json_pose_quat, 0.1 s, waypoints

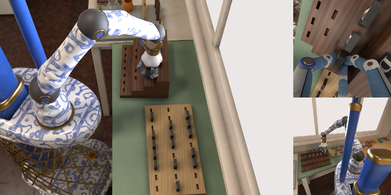R 355 344 121, -8 -2 -100, 94 32 -8, 12, tips 0 -20 147, 8 7 145, -8 7 145. Base. Camera 638 -535 1218, -19 55 -81, 94 33 1
{"arm": {"position": [0.355, 0.344, 0.121], "rotation": [0.028, -0.581, -0.813, 0.031], "gripper": 0.012, "thumb": [0.000, -0.020, 0.147], "index": [0.008, 0.007, 0.145], "middle": [-0.008, 0.007, 0.145]}, "base": [0.000, 0.000, 0.000]}

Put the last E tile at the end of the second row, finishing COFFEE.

{"arm": {"position": [0.355, 0.344, 0.141], "rotation": [0.026, -0.577, -0.816, 0.030], "gripper": 0.031, "thumb": [0.000, -0.026, 0.147], "index": [0.019, 0.012, 0.146], "middle": [-0.018, 0.011, 0.146]}}
